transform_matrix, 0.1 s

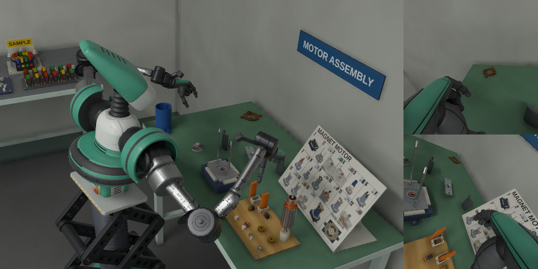R 409 -410 208, 1 1 -100, 90 43 1, 96, tips 16 -23 118, 21 116 118, 4 117 119, -12 117 116, -28 113 96. L 518 181 204, 29 -36 -89, -91 -40 -13, 48, tips 15 -4 124, 15 -90 125, 6 -43 74, -10 -40 66, -21 -39 60. Base. Camera -577 -1223 1161, 54 65 -54, 78 -62 3
right matrix: -0.435 0.900 0.010 0.409 0.900 0.435 0.009 -0.410 0.004 0.013 -1.000 0.208; gripper: 0.096; thumb: 0.016 -0.023 0.118; index: 0.021 0.116 0.118; middle: 0.004 0.117 0.119; ring: -0.012 0.117 0.116; little: -0.028 0.113 0.096
left matrix: 0.308 -0.907 0.288 0.518 -0.844 -0.400 -0.356 0.181 0.438 -0.133 -0.889 0.204; gripper: 0.048; thumb: 0.015 -0.004 0.124; index: 0.015 -0.090 0.125; middle: 0.006 -0.043 0.074; ring: -0.010 -0.040 0.066; little: -0.021 -0.039 0.060
base: 0.000 0.000 0.000

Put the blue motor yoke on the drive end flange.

right matrix: -0.435 0.900 0.010 0.409 0.900 0.435 0.009 -0.410 0.003 0.013 -1.000 0.208; thumb: 0.015 -0.023 0.118; ring: -0.012 0.117 0.115; little: -0.029 0.114 0.096
left matrix: 0.231 -0.953 0.194 0.506 -0.924 -0.278 -0.264 0.213 0.306 -0.118 -0.945 0.208; thumb: 0.016 -0.004 0.124; index: 0.016 -0.090 0.125; middle: 0.006 -0.043 0.073
base: 0.000 0.000 0.001
